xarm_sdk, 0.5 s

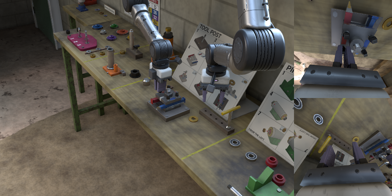R 46 -214 163, 0 0 -100, -73 68 0, 50. L -10 34 102, 0 0 -100, -9 -100 0, 9. Base. Camera -717 -904 818, 47 69 -55, 82 -57 -1
right.set_servo_cartesian([46.2, -214.2, 163.3, -179.9, -0.2, -133.1])
right.set_gripper_position(449)
left.set_servo_cartesian([-10.0, 33.5, 102.0, 179.9, 0.1, -5.4])
left.set_gripper_position(79)
base.move(0.0, 0.0, 0.0)

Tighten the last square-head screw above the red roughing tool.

right.set_servo_cartesian([45.9, -214.2, 163.5, -180.0, -0.2, -133.1])
left.set_servo_cartesian([-10.0, 33.5, 102.0, 179.9, 0.2, -60.9])
left.set_gripper_position(59)
